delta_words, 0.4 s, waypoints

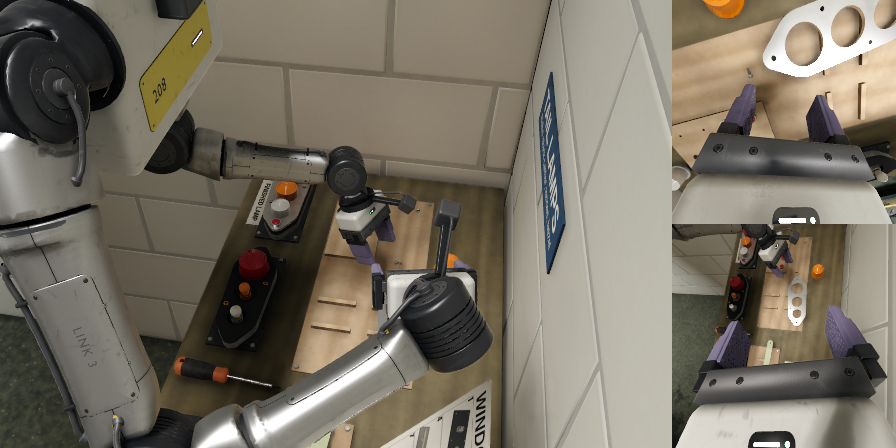R 96 632 546, -5 56 83, 100 1 5, 94. L 65 924 882, 33 92 -23, -57 0 -82, 64. Camera 1010, -1 70 72, 100 1 0

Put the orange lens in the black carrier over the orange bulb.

R away 1 tipaway 0 L right 155 down 21 away 8 tipnear 1 ccw 23 tipright 3
